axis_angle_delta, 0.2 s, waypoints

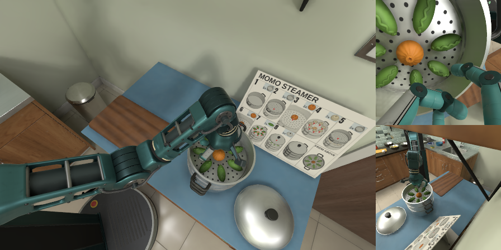R 597 -11 196, -24 13 -96, -84 46 27, 45, tips 0 30 107, 27 16 153, -27 16 153. Base. Camera 437 -174 739, 23 44 -87, 90 -44 1

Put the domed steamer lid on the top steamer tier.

position: 1.5 -3.5 2.9; rotation: -0.49 -0.82 -0.29 5.2; gripper: 4.5; thumb: 0.0 0.0 -0.1; index: 0.0 0.0 0.0; middle: 0.0 0.0 0.0
base: 0.0 0.0 0.0
